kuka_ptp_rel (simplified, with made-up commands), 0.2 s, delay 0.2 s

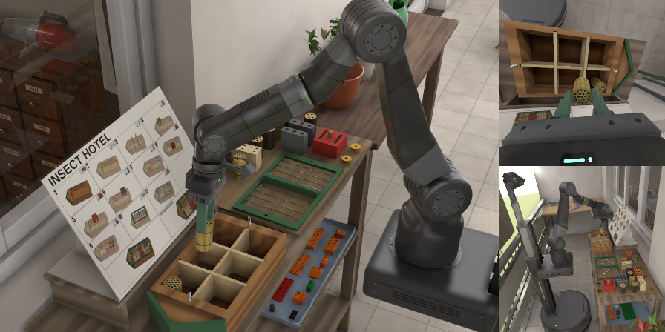R joints -36 32 84 10 57 22, 491 278 1029, 1 19 -98, -15 97 19, 36. Torso joints 492. Base. Camera -94 1282 1995, 35 -74 -58, -90 -43 0

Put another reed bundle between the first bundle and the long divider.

PTP_REL {A1 -1.81, A2 1.99, A3 -1.20, A4 0.78, A5 -1.78, A6 4.42}
GRIP(0.0)
